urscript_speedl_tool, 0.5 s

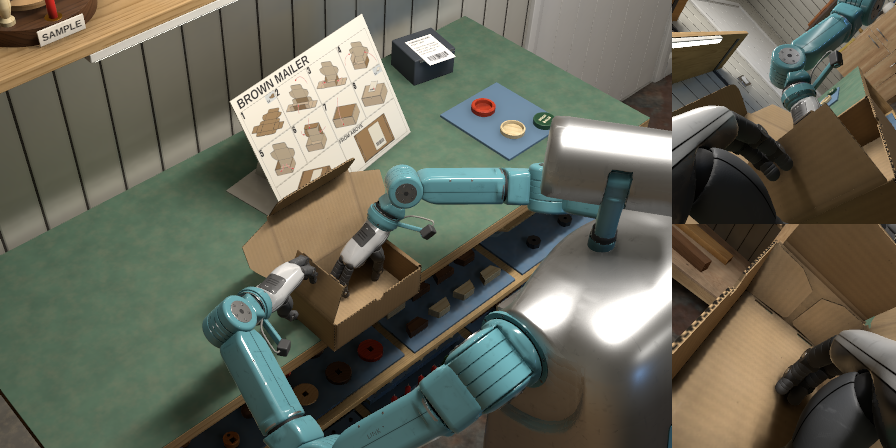R 37 1400 1286, -1 100 1, -85 0 -53, 56, tips 15 11 124, 21 82 125, 4 83 125. L -72 1298 1163, 27 86 45, -41 52 -75, 56, tips 15 -11 124, 21 -82 125, 4 -83 125. Base. Camera 2197, 0 69 72, 100 1 0

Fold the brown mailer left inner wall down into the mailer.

speedl(in_tool([0.000, 0.000, 0.000, 0.00, 0.00, 0.00]), a=5) # right
rq_move(109) # right
set_thumb([0.000, 0.000, 0.000]) # right
set_index([0.001, 0.002, -0.002]) # right
set_middle([0.000, 0.000, 0.000]) # right
speedl(in_tool([-0.014, -0.034, 0.099, -0.06, 0.18, 0.43]), a=5) # left
rq_move(101) # left
set_thumb([0.000, 0.000, 0.000]) # left
set_index([0.000, -0.003, 0.000]) # left
set_middle([0.000, 0.000, 0.000]) # left
set_base([0.000, 0.000, 0.000])
